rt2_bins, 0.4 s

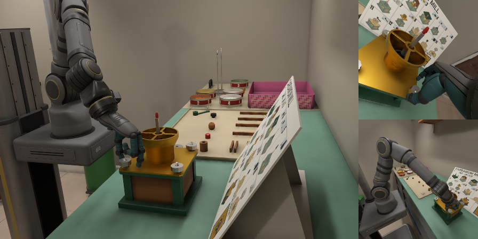R 410 -285 918, 0 0 -100, 93 -36 0, 26, tips 13 13 105, 13 65 105, 5 37 62. Base. Camera 710 -876 1203, -28 92 -29, 96 27 -6

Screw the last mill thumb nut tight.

0 144 123 127 128 128 128 213 128 129 127 128 128 128 128 128 128 128 128 128
